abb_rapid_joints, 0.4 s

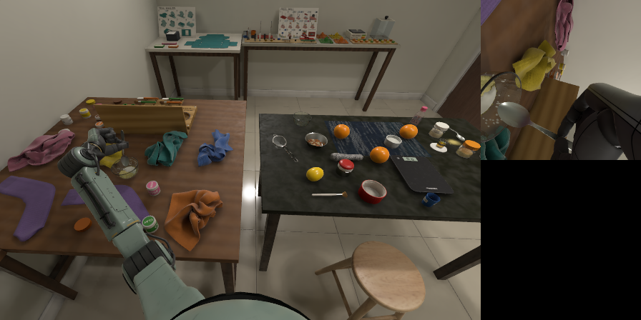R joints -45 43 76 -38 -58 -38, 754 455 147, 80 -43 -43, 49 87 3, 0, tips 22 45 129, 25 64 130, 8 53 80, -13 50 72. Torso joints 481. Base. Head 0 44. Camera 112 0 666, 72 0 -70, 0 -100 0
MoveAbsJ [-45.2,43.2,76.2,-38.2,-58.4,-37.8], vmax, fine, tool0;
g_MoveTo 0.0;
Set_thumb [22.0,44.6,128.5];
Set_index [25.0,64.4,130.0];
Set_middle [7.8,52.7,80.4];
Set_ring [-13.4,50.1,71.9];
Set_torso [481.4];
Set_base [0.0,0.0,0.0];
Set_head [0.0,44.1];

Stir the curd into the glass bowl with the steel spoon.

MoveAbsJ [-45.4,40.3,76.0,-39.6,-55.9,-34.9], vmax, fine, tool0;
g_MoveTo 0.3;
Set_thumb [22.4,48.2,126.5];
Set_index [25.1,62.3,129.4];
Set_middle [7.8,52.8,80.6];
Set_ring [-13.3,49.5,71.9];
